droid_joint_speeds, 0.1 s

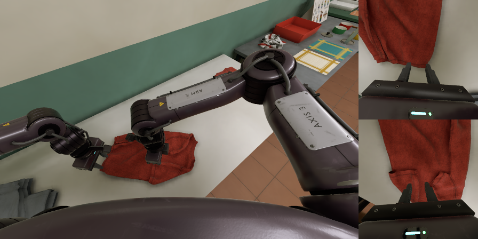R joints 94 -5 -108 99 -72 1 110, 332 86 74, 0 -1 -100, 99 -12 0, 34. L joints 94 86 -115 129 -71 -14 34, 318 330 61, 3 -1 -100, -99 12 -3, 39. Torso joints 735. Base. Head 0 54. Camera 127 3 636, 58 0 -81, 0 -100 0

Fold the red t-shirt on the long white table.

[0.00, 0.00, 0.00, 0.00, 0.00, 0.00, -0.01, 0.67, -0.03, 0.01, -0.02, 0.03, 0.03, -0.04, 0.01, 0.65, 0.000, 0.000, 0.000, 0.00, 0.00, 0.00]
